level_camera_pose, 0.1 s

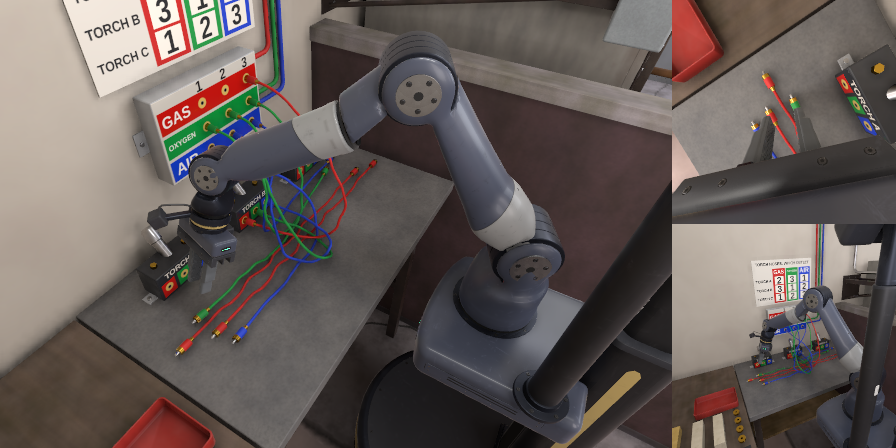R -234 626 502, -24 94 -25, -70 1 71, 28. Base. Camera 748, 2 69 73, 100 -3 0
R442657376476594475430501571028 B500500500

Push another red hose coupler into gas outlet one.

R437666367479594472421501561028
